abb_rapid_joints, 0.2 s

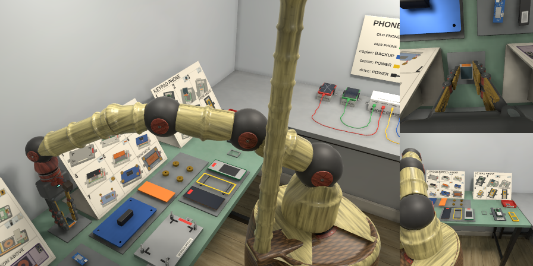R joints -63 63 10 42 4 72 22, 375 708 886, -12 -9 -99, -63 78 0, 35. Torso joints 244. Base. Camera -558 570 1749, 80 -29 -53, -34 -94 0
MoveAbsJ [-62.8,62.6,10.2,42.2,3.6,72.4,22.4], vmax, fine, tool0;
g_MoveTo 34.8;
Set_torso [244.4];
Set_base [0.0,0.0,0.0];

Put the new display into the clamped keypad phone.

MoveAbsJ [-62.9,60.0,10.7,44.2,3.6,72.5,22.6], vmax, fine, tool0;
g_MoveTo 26.7;
